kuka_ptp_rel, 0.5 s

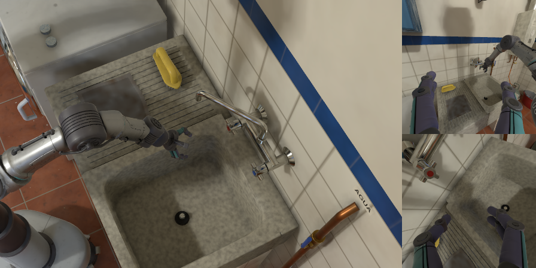R joints 135 41 -28 89 77 9 54, 319 -535 432, 32 -50 -81, -94 -3 -35, 49, tips 0 -31 96, 8 30 97, -8 30 97. L joints 145 73 55 133 -4 -18 24, 281 77 713, 31 -95 -7, -95 -31 -6, 83, tips 0 50 96, 8 -49 97, -8 -49 97. Torso joints 511. Camera -224 -692 1738, 41 9 -91, 31 -95 5

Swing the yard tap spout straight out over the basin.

R: PTP_REL {A1 12.52, A2 0.14, A3 7.04, A4 -6.41, A5 22.72, A6 10.33, A7 -18.71}
L: PTP_REL {A1 0.13, A2 -0.07, A3 -0.02, A4 -0.06, A5 0.00, A6 -0.02, A7 0.14}
